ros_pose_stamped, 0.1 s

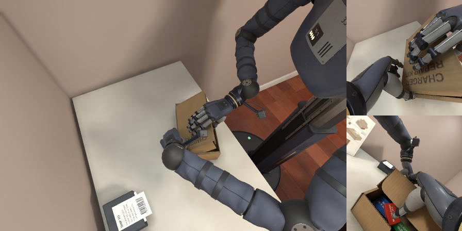R 396 94 128, 47 28 -84, 73 42 54, 96, tips 15 -12 123, 21 106 124, 4 106 125, -12 107 122, -28 103 103. L 477 131 84, -35 -10 -93, -47 88 9, 57, tips 16 3 124, 15 -96 126, 6 -44 74, -10 -40 66, -21 -39 60. Base. Camera 511 423 776, 0 -52 -85, -100 1 0
right_pose: {position: {x: 0.3965, y: 0.0944, z: 0.1281}, orientation: {x: 0.478, y: 0.831, z: 0.247, w: 0.140}}
right_gripper: {position: 0.0960}
right_thumb: {thumb_x: 0.0151, thumb_y: -0.0118, thumb_z: 0.1231}
right_index: {index_x: 0.0214, index_y: 0.1057, index_z: 0.1238}
right_middle: {middle_x: 0.0039, middle_y: 0.1064, middle_z: 0.1254}
right_ring: {ring_x: -0.0124, ring_y: 0.1065, ring_z: 0.1217}
right_little: {little_x: -0.0281, little_y: 0.1030, little_z: 0.1030}
left_pose: {position: {x: 0.4768, y: 0.1311, z: 0.0835}, orientation: {x: 0.248, y: -0.951, z: 0.002, w: 0.186}}
left_gripper: {position: 0.0574}
left_thumb: {thumb_x: 0.0157, thumb_y: 0.0027, thumb_z: 0.1243}
left_index: {index_x: 0.0151, index_y: -0.0959, index_z: 0.1257}
left_middle: {middle_x: 0.0062, middle_y: -0.0436, middle_z: 0.0739}
left_ring: {ring_x: -0.0098, ring_y: -0.0402, ring_z: 0.0660}
left_little: {little_x: -0.0214, little_y: -0.0390, little_z: 0.0597}
base: {forward: 0.0000, left: 0.0000, turn_left: 0.000}

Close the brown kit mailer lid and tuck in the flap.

right_pose: {position: {x: 0.3986, y: 0.0948, z: 0.1269}, orientation: {x: 0.476, y: 0.835, z: 0.242, w: 0.136}}
right_thumb: {thumb_x: 0.0149, thumb_y: -0.0106, thumb_z: 0.1232}
right_index: {index_x: 0.0214, index_y: 0.0997, index_z: 0.1258}
right_middle: {middle_x: 0.0039, middle_y: 0.1024, middle_z: 0.1254}
right_ring: {ring_x: -0.0124, ring_y: 0.1025, ring_z: 0.1217}
right_little: {little_x: -0.0281, little_y: 0.1000, little_z: 0.1050}
left_pose: {position: {x: 0.4750, y: 0.1315, z: 0.0774}, orientation: {x: 0.245, y: -0.951, z: 0.006, w: 0.187}}
left_gripper: {position: 0.0398}
left_thumb: {thumb_x: 0.0147, thumb_y: -0.0063, thumb_z: 0.1253}
left_index: {index_x: 0.0151, index_y: -0.0879, index_z: 0.1267}
left_middle: {middle_x: 0.0062, middle_y: -0.0436, middle_z: 0.0710}
left_ring: {ring_x: -0.0098, ring_y: -0.0402, ring_z: 0.0632}
left_little: {little_x: -0.0204, little_y: -0.0390, little_z: 0.0569}
base: {forward: -0.0002, left: 0.0000, turn_left: 0.000}
